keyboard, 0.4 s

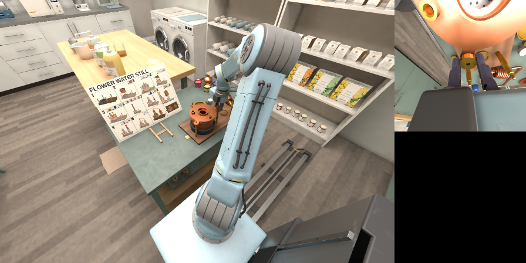R 120 504 608, 0 100 0, -55 0 83, 27. Base. Camera 643, 0 75 66, 100 0 0

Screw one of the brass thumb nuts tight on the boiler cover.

> a11 s2 e46 x27
